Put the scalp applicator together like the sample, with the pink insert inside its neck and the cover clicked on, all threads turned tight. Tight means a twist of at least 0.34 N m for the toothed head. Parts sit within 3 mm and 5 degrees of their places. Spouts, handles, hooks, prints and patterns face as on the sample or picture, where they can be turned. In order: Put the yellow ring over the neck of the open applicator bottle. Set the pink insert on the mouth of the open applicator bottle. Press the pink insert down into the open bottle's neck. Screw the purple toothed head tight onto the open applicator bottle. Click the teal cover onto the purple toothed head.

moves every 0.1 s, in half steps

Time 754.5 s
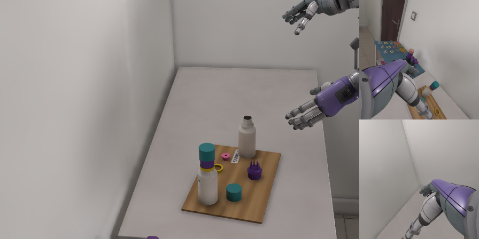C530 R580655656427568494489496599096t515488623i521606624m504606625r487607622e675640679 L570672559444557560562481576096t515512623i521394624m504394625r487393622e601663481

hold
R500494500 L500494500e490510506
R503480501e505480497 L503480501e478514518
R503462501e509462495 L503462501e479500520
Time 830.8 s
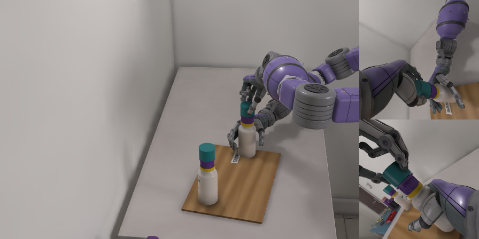C530 R544744628487519403401499513073t515503624i521594625m504587626r487588622e636714705 L545717638466594496514501401038t513481624i524428625m506428625r490457556e572664543

Ri500495500 L500536498t505461487i498519495m500518494
Rm500502500 L499538496m500518494
hold
hold
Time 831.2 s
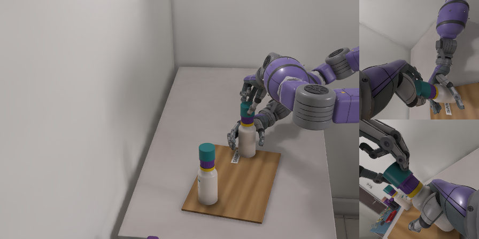C530 R544744628487519403401499513072t515503624i521590625m504590625r487590621e636714705 L546717638465594496514501401037t511481624i524429625m505428625r490457556e572664542

hold
hold
R494502501
hold
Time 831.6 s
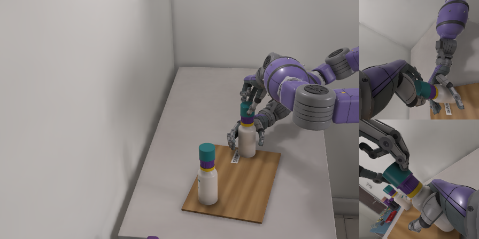C530 R544744628487519403401499513072t515503624i521590625m504590625r487591621e636714705 L546717638465594497514501401037t510481624i524430625m505428624r490457556e572665542

R494502501
hold
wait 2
R498500509 L497528496t504479496i499509499m500509498
R499498516 L497522496t501500500i500501500m500501500
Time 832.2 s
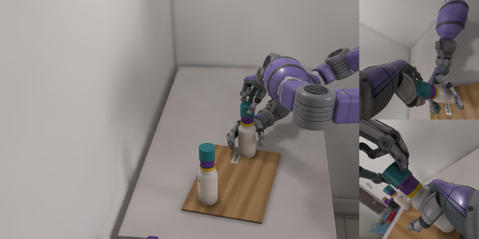C530 R543744628487519403401499513072t515503624i521590625m504590625r487591621e635714705 L546717638465594497514502401037t510481624i524430625m505428624r490457556e572665542

R501496526 L497516496t500501500i500499500m500499500
R503494532 L497510496t500501500i500498500m500498500
R503492542 L497506496t501501500i500497500m500498500
R506488550 L498500498t501502500i500497500m500497500
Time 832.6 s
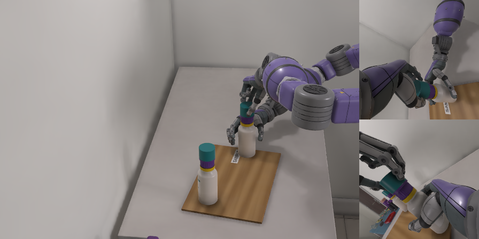C530 R544743634487519403401499513072t515503624i521590625m504590625r487591621e637711709 L545718638466594495514500401042t509484624i525428625m505426624r490457556e572665543

R509486562 L500496498t503507500i500490500m500491500r500502504
R510484567 L500494500t504511500i499486500m501486500r500501505
R508482570 L500494500i499487501m501488501r500501505
R509482572 L500492500r500501506
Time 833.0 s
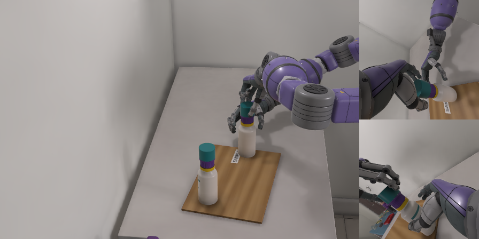C530 R546739649487519403401499513072t515503624i521590625m504590625r487591621e641706715 L545717638467594495514500401065t513494624i524414625m506413625r490458560e572664543

R509480572 L500476500t502502500e502480502
R510482567 L501460496r500501504
R509486553 L509444474
R506492538 L518438447
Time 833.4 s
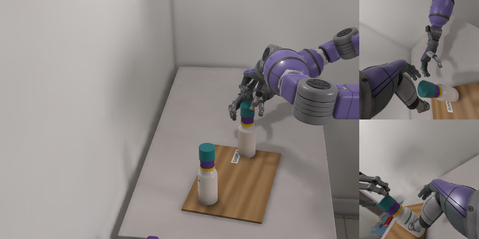C530 R548736663487519403401499513072t515503624i521590625m504590625r487591621e645700719 L546709636467594495514500401070t515496624i524411626m506411625r490460566e574660540

R502496518 L525446425
L530462416
L525476432
R500500498 L517486456
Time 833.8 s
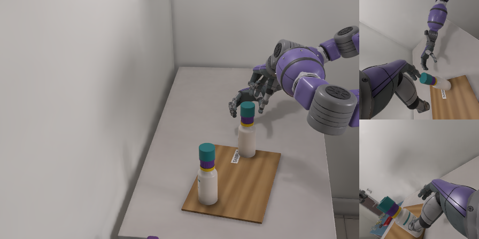C530 R548735665487519403401499513072t515503624i521590625m504590625r487591621e645699719 L551700620466594495514500401070t515496624i524411626m506411625r490460566e580657525

L508494480
hold
hold
hold
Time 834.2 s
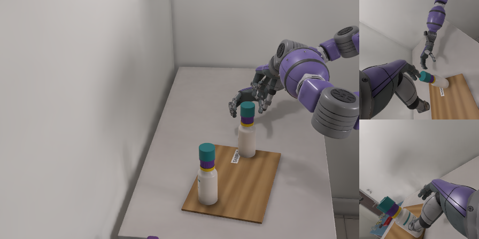C530 R548735665487519403401499513072t515503624i521590625m504590625r487591621e645699719 L552700618467594495514500401070t515496624i524411626m506411625r490460566e581658523

hold
R502500500 L500502498
R504500499
hold
hold
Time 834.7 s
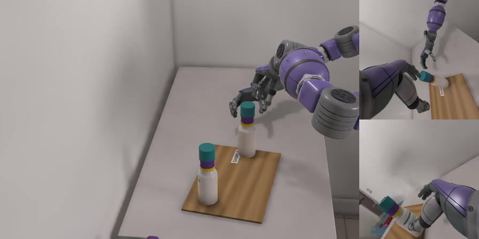C530 R548735665487519403401499513072t515503624i521590625m504590625r487591621e646699719 L552700618467594495514500401070t515496624i524411626m506411625r490460566e581658523

hold
hold
hold
hold
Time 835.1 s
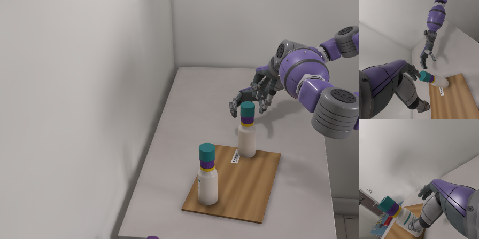C530 R548735665487519403401499513072t515503624i521590625m504590625r487591621e646699719 L552700618467594495514500401070t515496624i524411626m506411625r490460566e581658523

hold
hold
hold
hold
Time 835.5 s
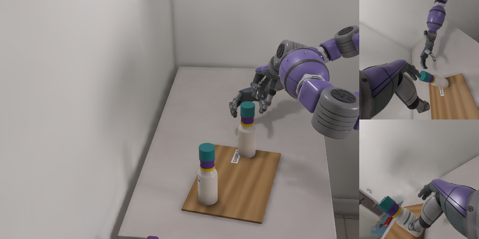C530 R548735665487519403401499513072t515503624i521590625m504590625r487591621e646699719 L552700618467594495514500401070t515496624i524411626m506411625r490460566e581658523

done
